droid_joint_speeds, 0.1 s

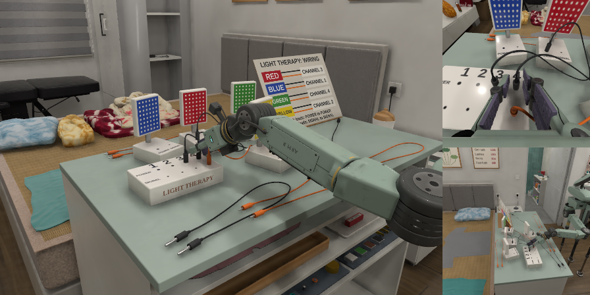R joints -94 82 80 96 102 43 -7, 797 401 924, 84 5 -53, 7 -100 2, 26. Torso joints 618. Base. Camera 51 897 1272, 74 -57 -36, -61 -80 1

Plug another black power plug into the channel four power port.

[-0.20, 0.12, -0.14, 0.21, -0.16, 0.14, -0.02, 0.79, 0.000, 0.000, 0.000, 0.00]
